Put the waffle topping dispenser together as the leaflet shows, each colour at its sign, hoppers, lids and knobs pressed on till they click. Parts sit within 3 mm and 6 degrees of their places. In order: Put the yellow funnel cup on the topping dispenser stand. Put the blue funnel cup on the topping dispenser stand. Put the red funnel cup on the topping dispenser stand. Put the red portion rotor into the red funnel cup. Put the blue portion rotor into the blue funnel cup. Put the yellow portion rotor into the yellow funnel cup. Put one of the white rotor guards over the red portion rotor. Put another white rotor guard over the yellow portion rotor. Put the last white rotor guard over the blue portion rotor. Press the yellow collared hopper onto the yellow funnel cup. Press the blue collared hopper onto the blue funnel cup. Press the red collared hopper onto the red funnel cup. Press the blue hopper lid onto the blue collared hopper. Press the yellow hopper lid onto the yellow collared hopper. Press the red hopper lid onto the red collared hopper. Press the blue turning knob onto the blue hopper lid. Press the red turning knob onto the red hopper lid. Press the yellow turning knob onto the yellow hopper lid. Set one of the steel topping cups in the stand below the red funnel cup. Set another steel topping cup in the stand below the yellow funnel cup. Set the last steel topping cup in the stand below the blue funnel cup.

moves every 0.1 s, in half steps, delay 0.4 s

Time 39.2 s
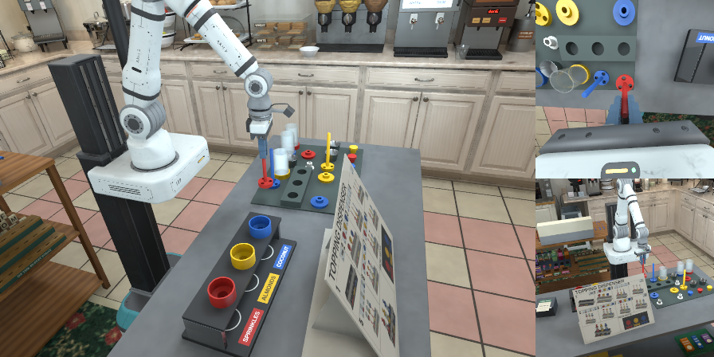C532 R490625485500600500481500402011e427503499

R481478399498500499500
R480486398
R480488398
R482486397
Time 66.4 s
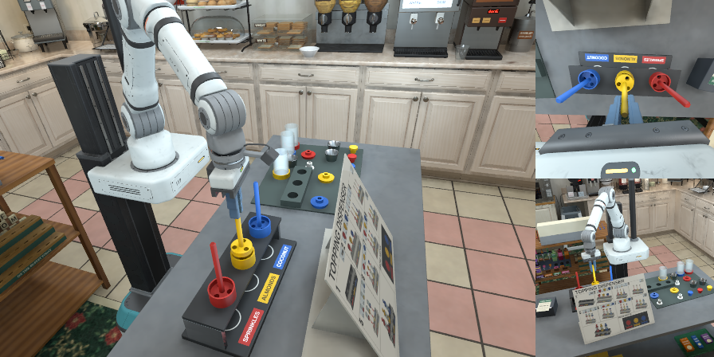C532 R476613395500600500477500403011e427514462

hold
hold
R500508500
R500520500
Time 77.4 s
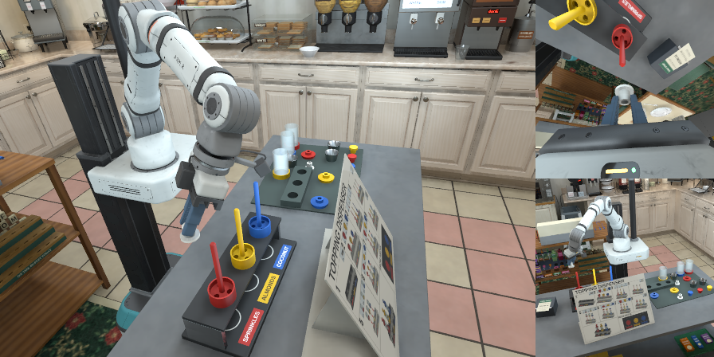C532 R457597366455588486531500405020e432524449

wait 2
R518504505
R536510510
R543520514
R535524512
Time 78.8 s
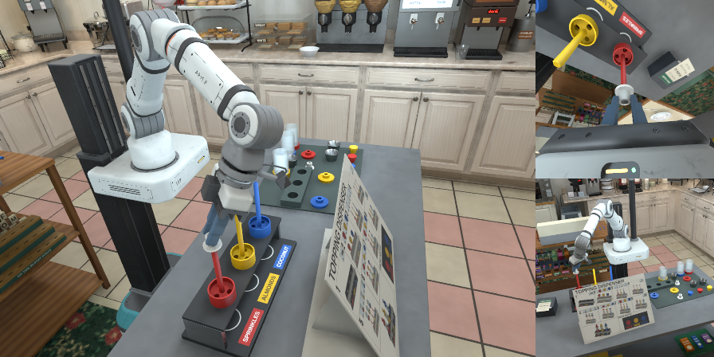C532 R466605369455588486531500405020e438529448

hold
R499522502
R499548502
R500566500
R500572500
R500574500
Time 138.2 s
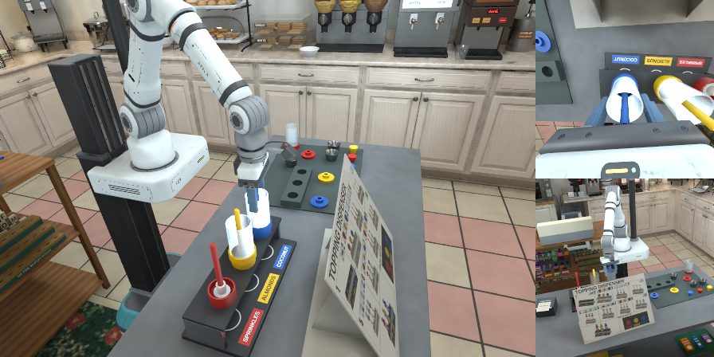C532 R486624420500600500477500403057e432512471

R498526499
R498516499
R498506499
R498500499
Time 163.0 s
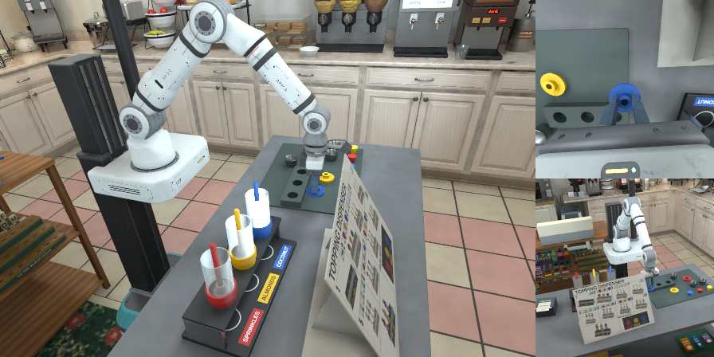C532 R528647466501600500478500402025e462526486

R453424439
R453424439
R452424438
R452424438
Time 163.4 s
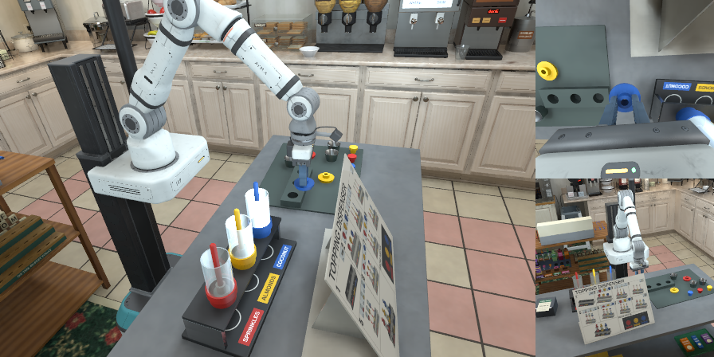C532 R518631453501600500478500402025e449517482

R454424437
R454424437
R453426439
R454434441
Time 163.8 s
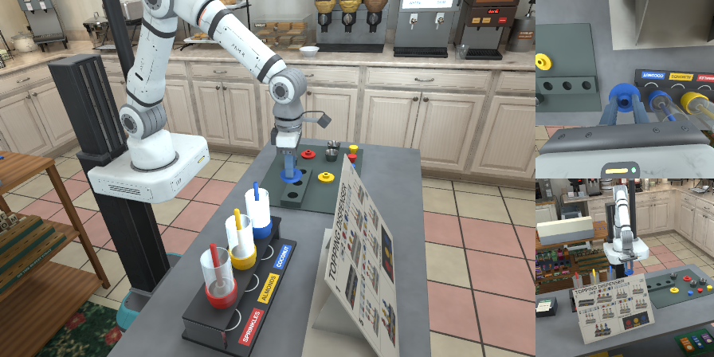C532 R508615440501600500478500403025e437511481

R464468453
R476506469
R490522485
R497520496
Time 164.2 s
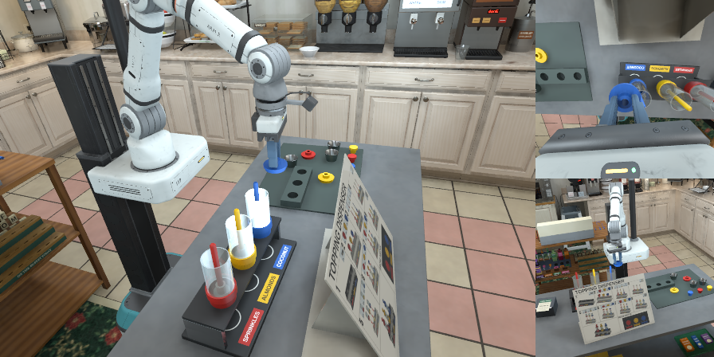C532 R497598426500600500478500403025e429507480

R500512500
hold
hold
hold
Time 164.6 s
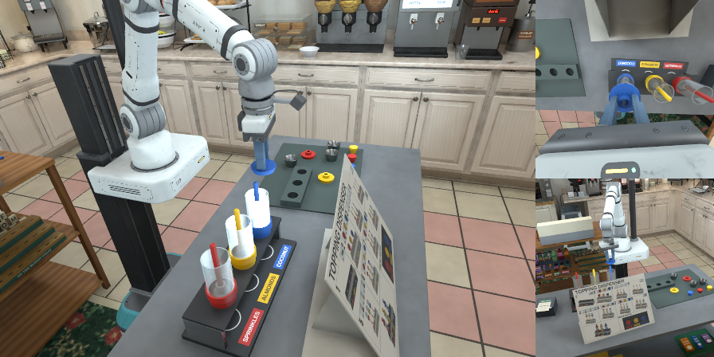C532 R492596419500600500478500403025e426507477

hold
R484512505
R468524508
R468530508
R481532506
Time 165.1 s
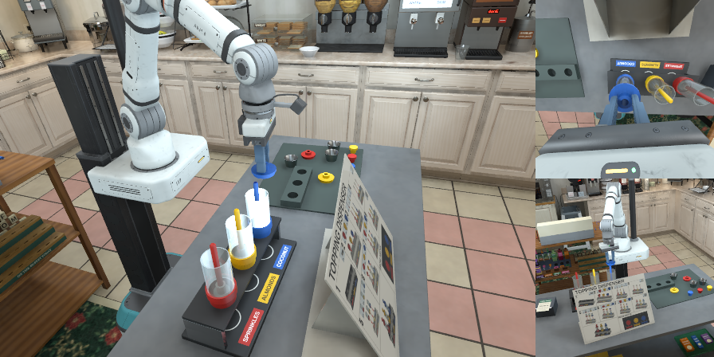C532 R492598419500600500478500403025e427507477

R495526502
R497518501
R498514499
R500512500
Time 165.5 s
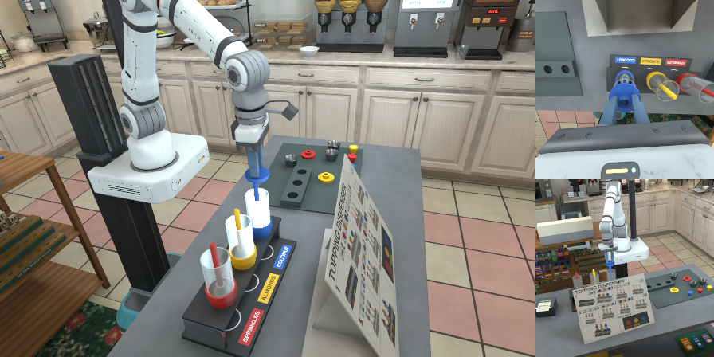C532 R487602420500600500478500403025e425506478

R500508500
hold
hold
hold
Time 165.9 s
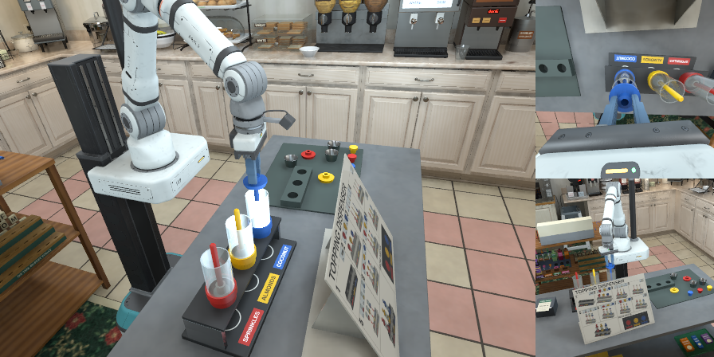C532 R486607420500600500478500403025e425507477

hold
R499508502
R499516502
R500520500
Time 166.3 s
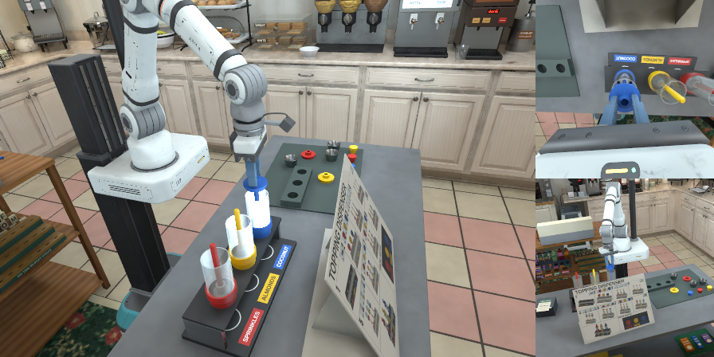C532 R486608420500600500478500403025e426507477

R500520500
R499516502
R500512500
R500508500
R500508500
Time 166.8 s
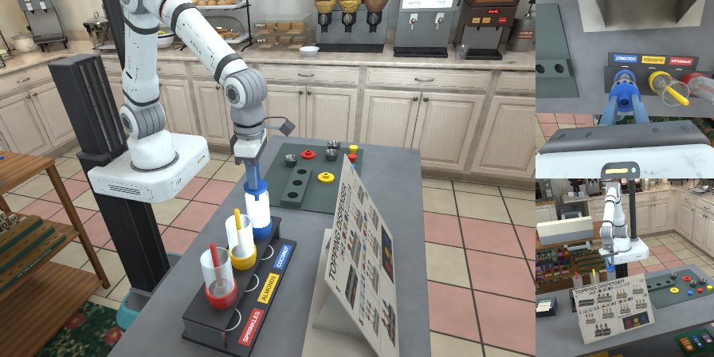C532 R486611421500600500478500403025e427508476

R499506502
R500506500
R500510500
R500512500
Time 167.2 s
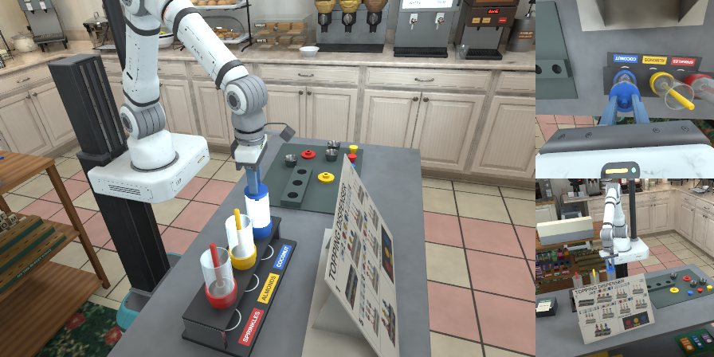C532 R486614421500600500478500403025e428508475

hold
R499510502
hold
hold
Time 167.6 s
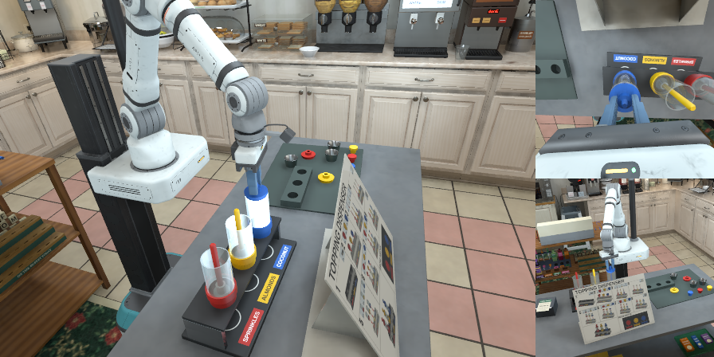C532 R486615421500600499478499403025e428508475

hold
R500496500502500496500
R500482500502500492500
R500470500500500491500
R497468501498500492500
R500482500498500495500
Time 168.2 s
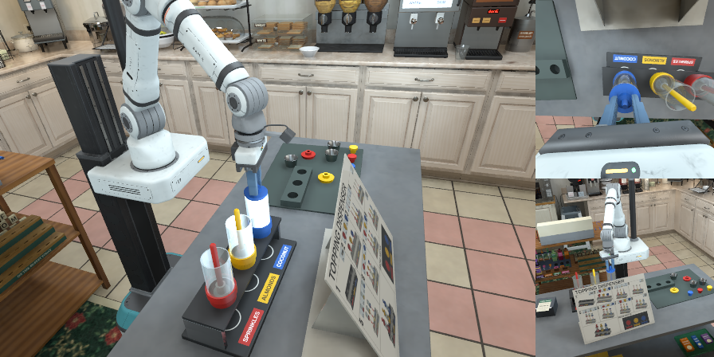C532 R486615421500600499478499402025e428508475

hold
hold
hold
hold
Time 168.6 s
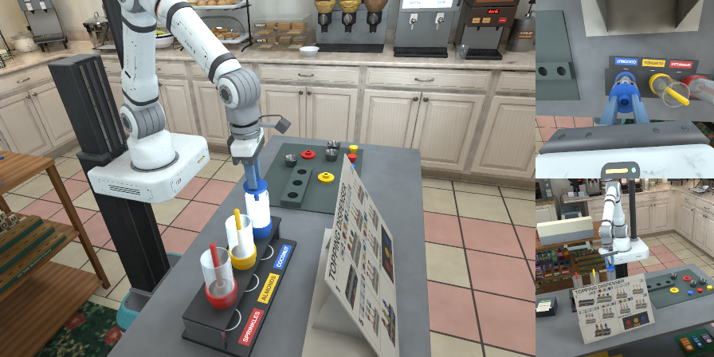C532 R486610421506600499478500402025e424506477

R501510498
R504522497
R504522497
R501514498
R497508501
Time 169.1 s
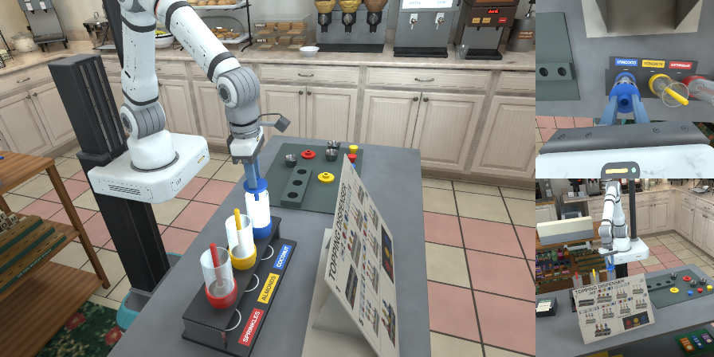C532 R486609421506600499478500402025e424506477

R497508501
R500508500
R500508500
R500510500
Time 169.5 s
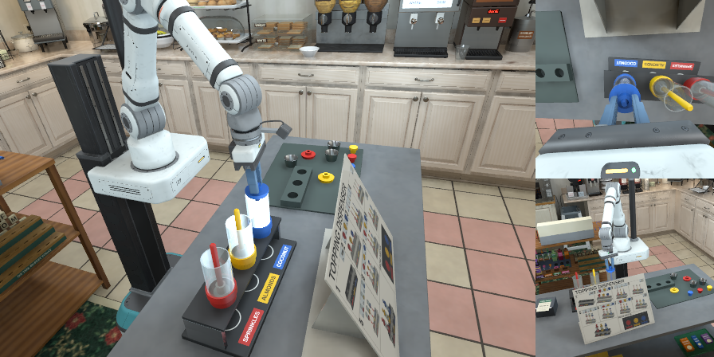C532 R487613420506600499478500402025e426507476

R502512501
R502514501
hold
hold
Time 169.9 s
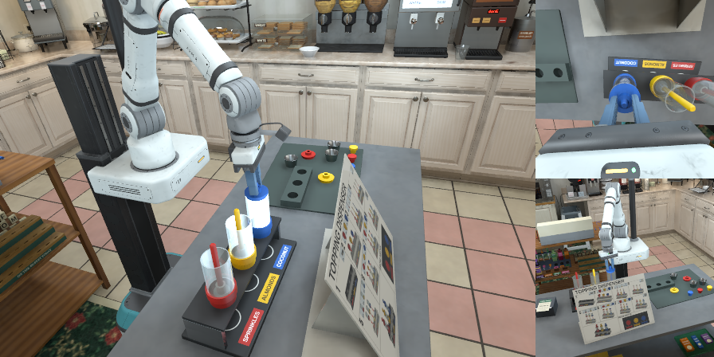C532 R486614420506600499478500402025e426507476

hold
hold
R500500500
R500486500
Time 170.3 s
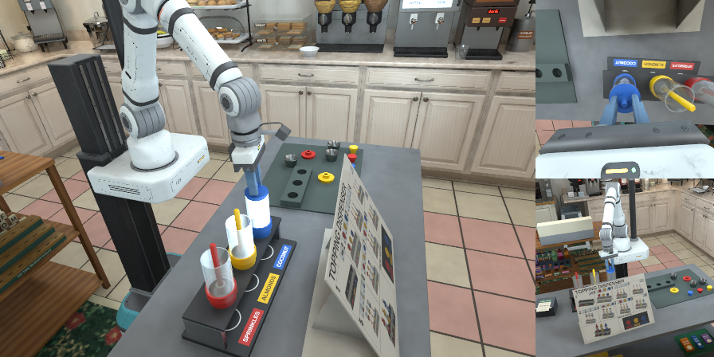C532 R486615420506600498478499402025e426507476

R501474498
R500468500
R500480500
R500492500
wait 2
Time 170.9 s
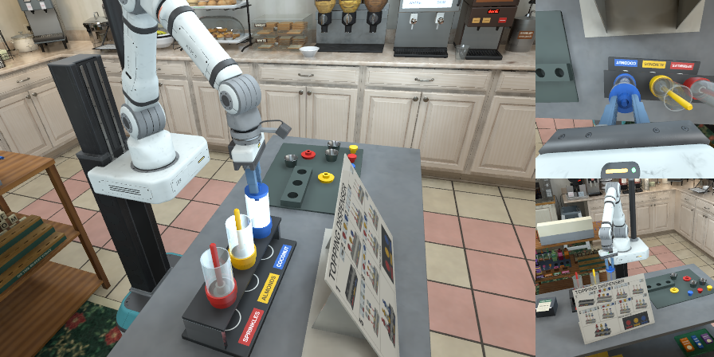C532 R487612420506600499478501402025e425507476

hold
R499510502
R498520504
R498520504
R500514500
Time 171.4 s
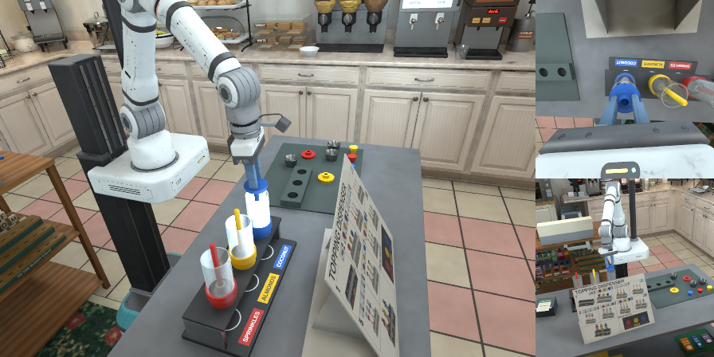C532 R486609420506600499478500402025e424506477

R500510500
R500508500
R500506500
R500506500
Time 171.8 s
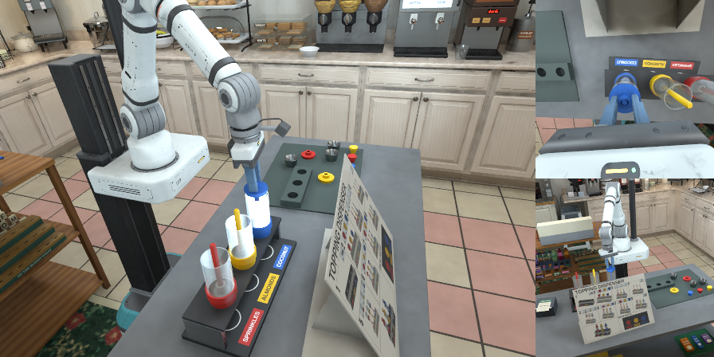C532 R486612421506600499478500402025e425507477

R498508499
R500510500
R500510500
R500508500
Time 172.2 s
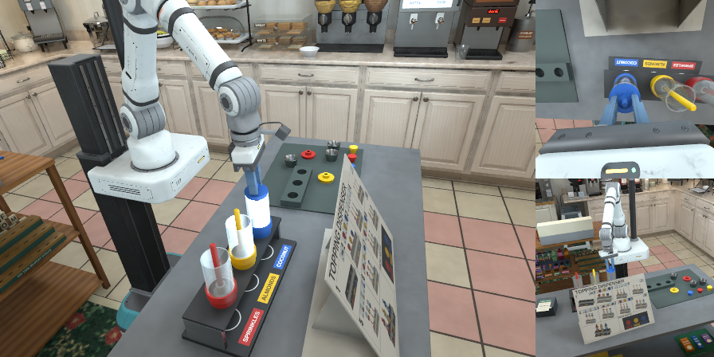C532 R486614421506600499478501402025e426507476

hold
hold
hold
R500494500499502497500
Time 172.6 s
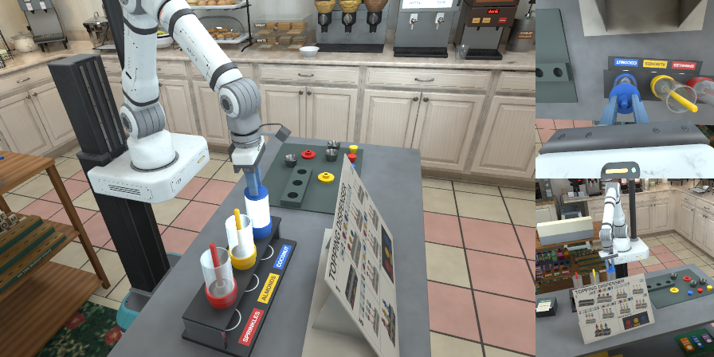C532 R486615421506600499478500402025e426507476

R500480500499502493500
R498468499498500490500
R497468501498500492500
R499482502500500496500
R502494501
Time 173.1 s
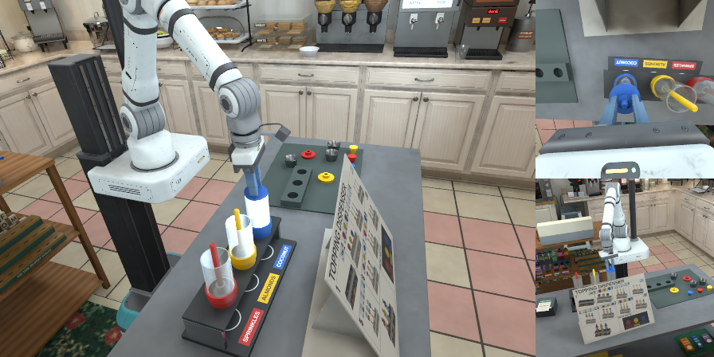C532 R486615421507600499478500403025e425507476

hold
hold
hold
R501512498
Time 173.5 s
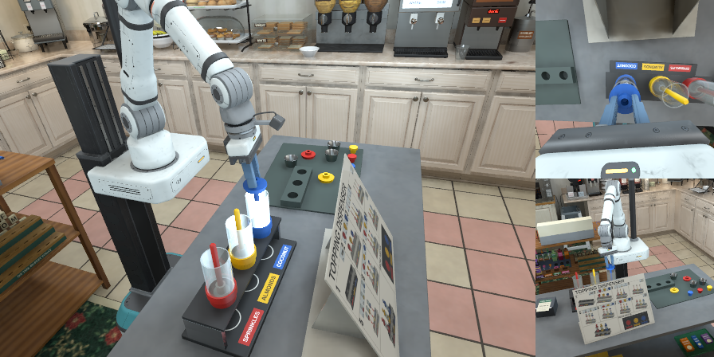C532 R486609421513599498477501403025e422505479

R502522496
R502522496
R501516498
R500510500
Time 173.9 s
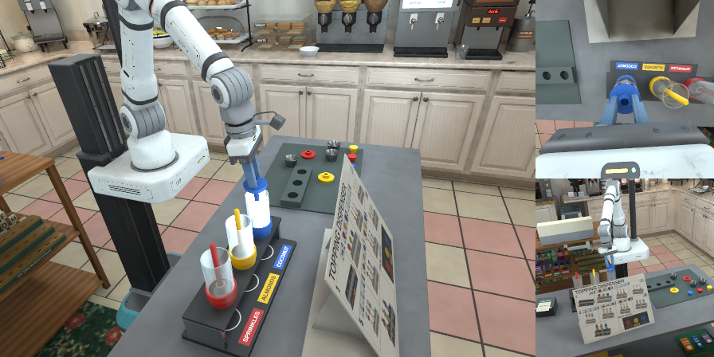C532 R486609421513599498477501403025e422505478

R500508500
R500506500
R500506500
R499510502
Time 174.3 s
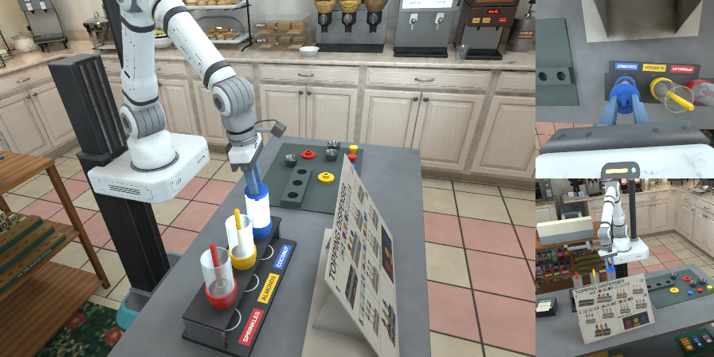C532 R487614420513599498477501403025e424506477

R499514502
hold
R499512502502500501500
hold
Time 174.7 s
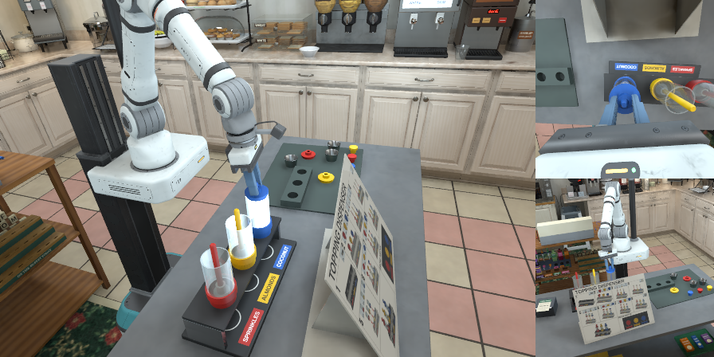C532 R487614420513599498477501403025e424506476

R499512502
hold
hold
R499498502
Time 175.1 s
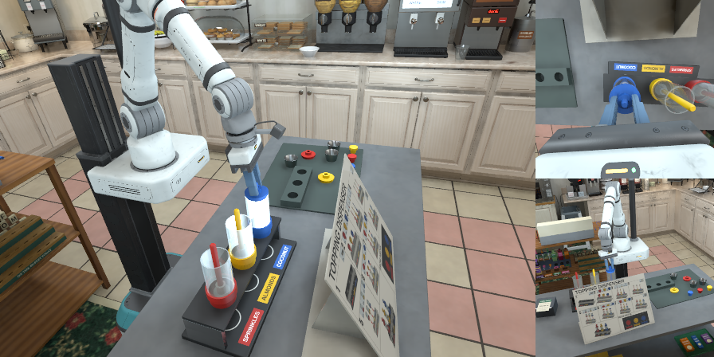C532 R487615420514599496477500403025e424506477

R499484502
R500472500
R500470500
R500480500
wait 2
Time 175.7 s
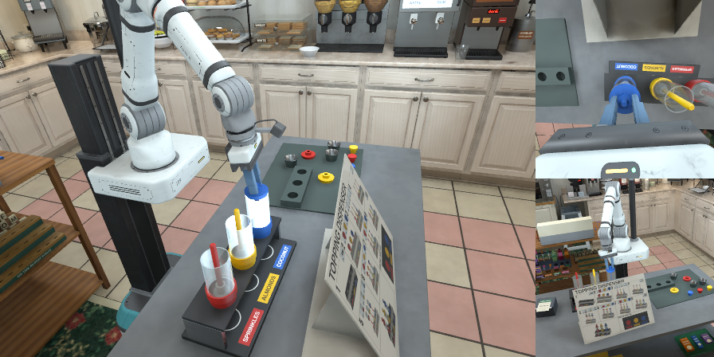C532 R486613420513599498478501403025e423506477

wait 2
R501512503
R502522505
R503522504
R502514501
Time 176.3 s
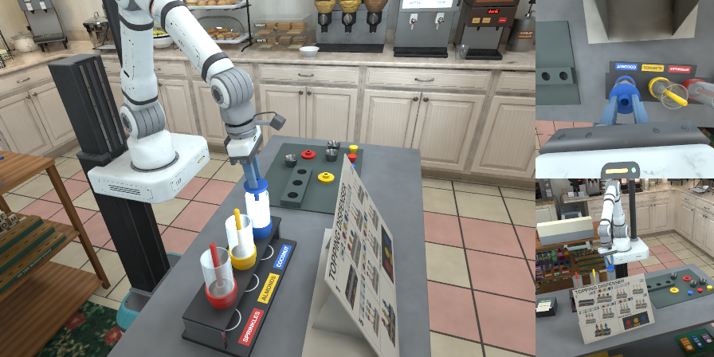C532 R486609420513599498477501403025e422505478

R500508500
R500508500
R500508500
R500508500
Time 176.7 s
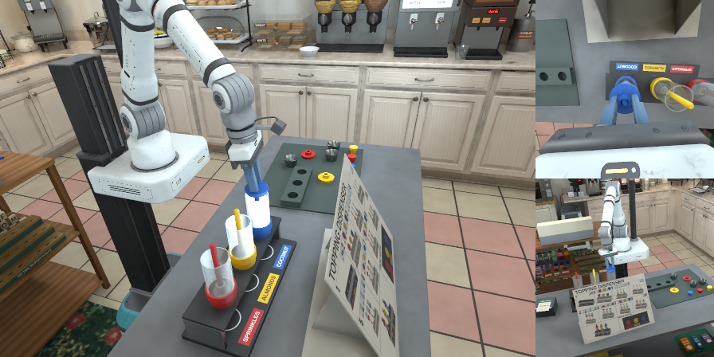C532 R487613421513599498477501403025e423506478

R500508500
R500512500
hold
hold
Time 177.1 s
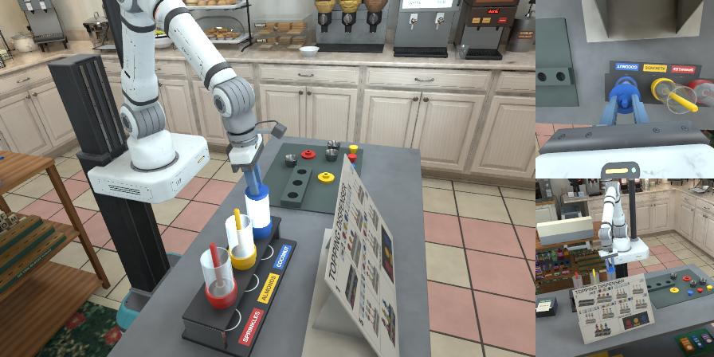C532 R487615421513599498478501403025e424506477

hold
hold
hold
R500498500
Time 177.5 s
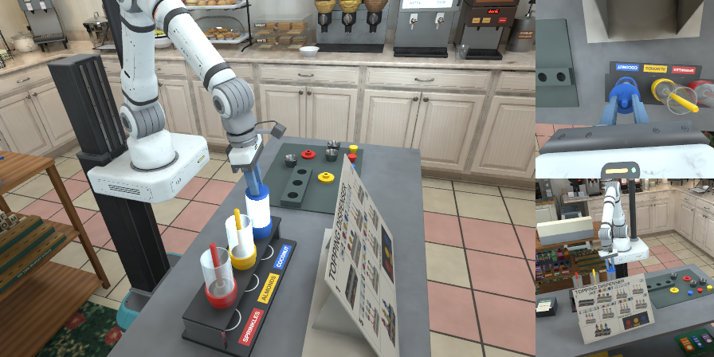C532 R487615421514599498478501403025e424506477

R500484500
R500472500
R499468502
R500480500
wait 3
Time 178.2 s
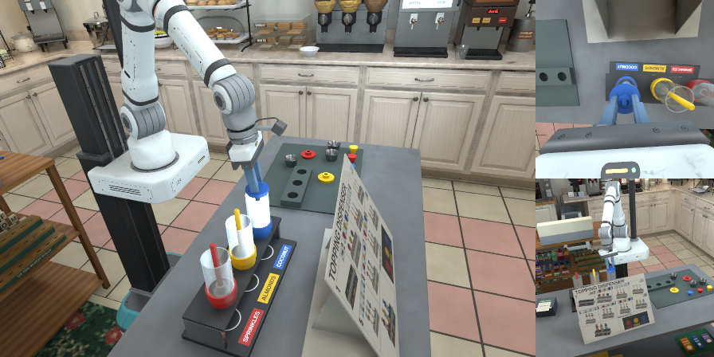C532 R487612421513599498477501403025e423506478

hold
R497512501
R496522500
R496522498
R498514499
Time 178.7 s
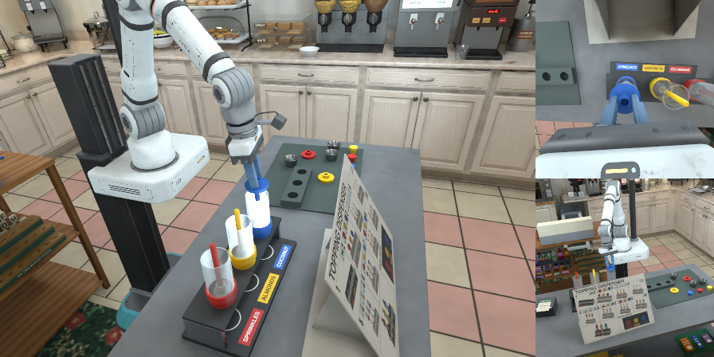C532 R487609421513599498477501403025e422505479

R500510500
R500508500
R500508500
R500508500
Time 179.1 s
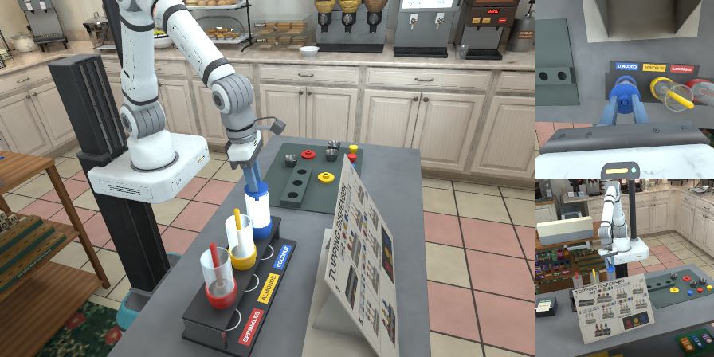C532 R486613421513599498478501403025e423506477

R500508500
R499508502
hold
hold
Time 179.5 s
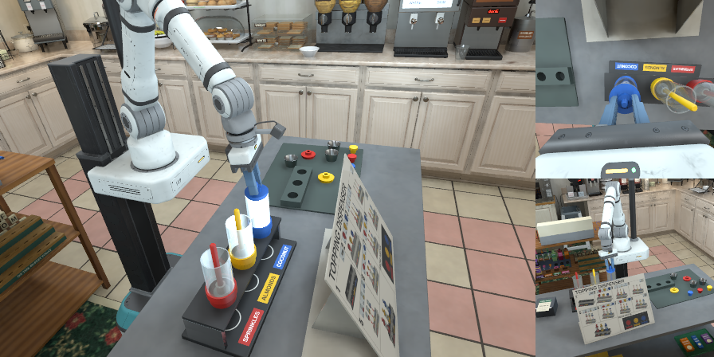C532 R486615421513599498478501403025e424506477

hold
hold
hold
R500512500
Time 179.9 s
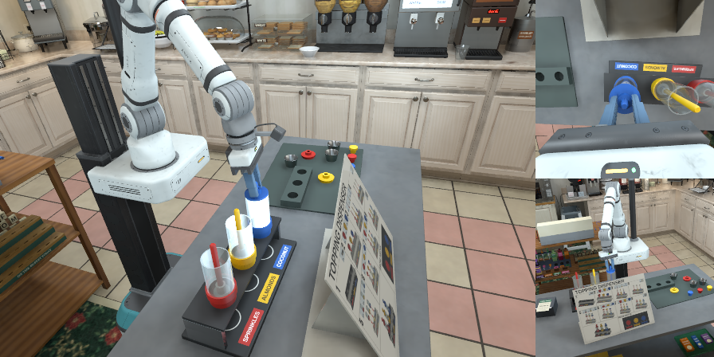C532 R486616421513599497478501403025e424507476

R500520500
R500526500
R500530500
R500534500
R500538500
hold
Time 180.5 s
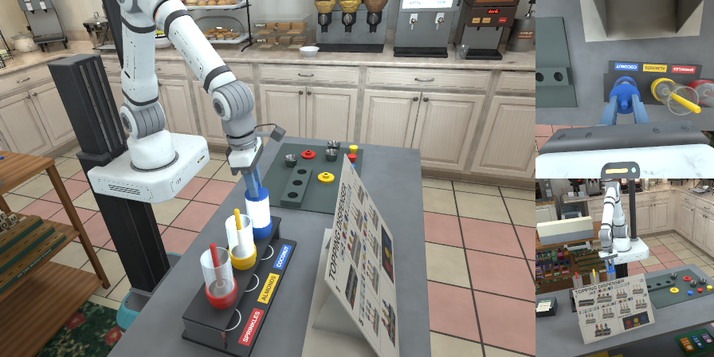C532 R486616421513599497478500403025e424507476

R500536500
R499528502
R499518502
R499510502
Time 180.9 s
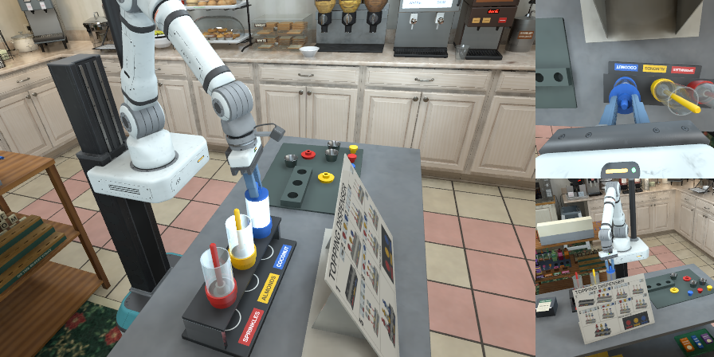C532 R487616420514599497478500403025e424507476

R499502502
R497500501
hold
hold
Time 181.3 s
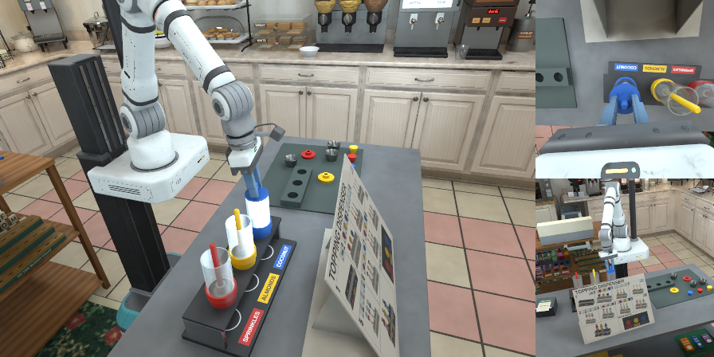C532 R487616420514599497478500403025e424507476

R499500502
hold
hold
R499500502502500501517
hold
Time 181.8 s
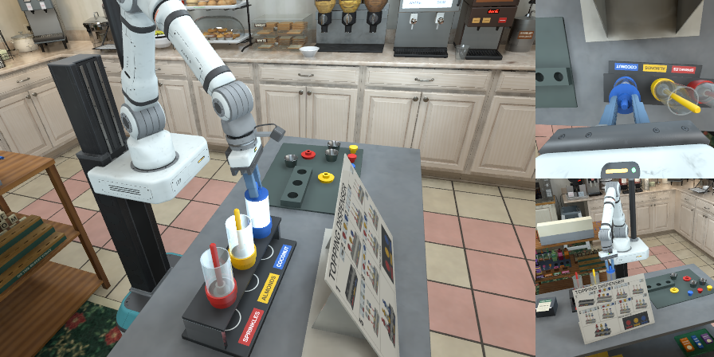C532 R486616420514599497478500403025e424507476

hold
hold
hold
hold
R500488500
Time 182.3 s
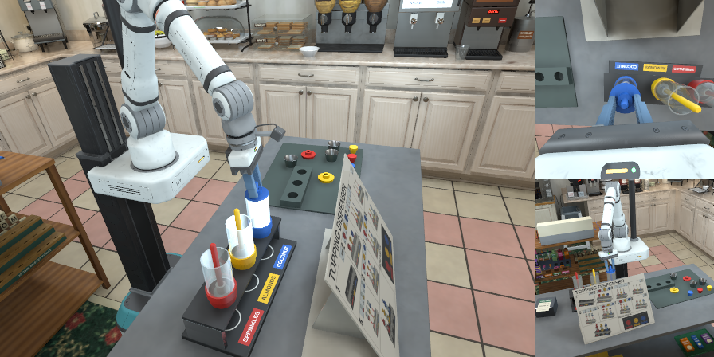C532 R486616421513599498478501403036e424507476

R500464500
R503438504
R509418512500498500500
R523434533501496503500
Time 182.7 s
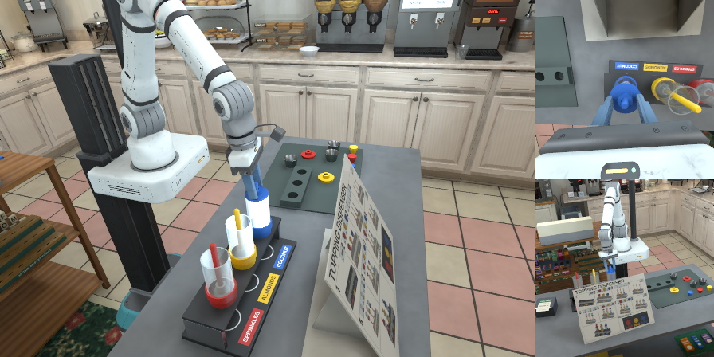C532 R486616421513599498478501403042e424507476

R539480562501496503500
R552524580500494504500
R555544584500492504500
R551548582501492503500
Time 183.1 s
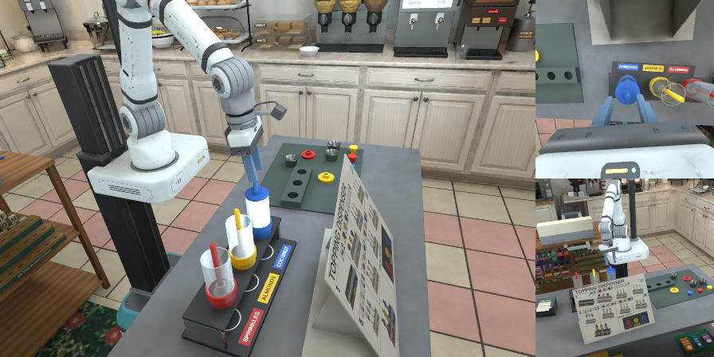C532 R488602423513599498478501402042e420504481

R551548582501494503500
R551550582501494503500
R554550581501494503500
R552550580501494503500
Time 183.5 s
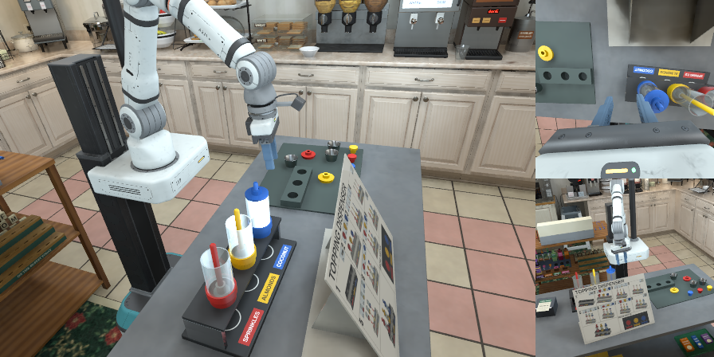C532 R498607439510600498483500401042e424504485

R552548580501494503500
R552548580501492503500
R552548580501492503500
R551550582501494503500
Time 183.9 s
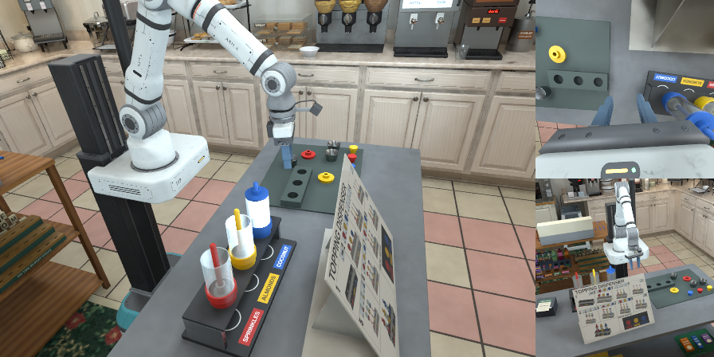C532 R510618457507600499487500401042e434507488

R551550582501494503500
R552548580501494503500
R550548579501494503500
R550548579501492503500
